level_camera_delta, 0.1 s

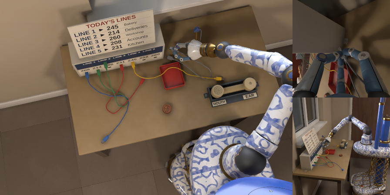R 132 1443 601, -76 60 26, 57 80 -19, 5, tips 0 -4 144, 13 5 145, -13 5 145. Base. Camera 1510, -1 97 25, 100 1 0

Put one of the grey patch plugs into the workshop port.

R497473474500511501495t500512493i479490487m519490488 B500500500
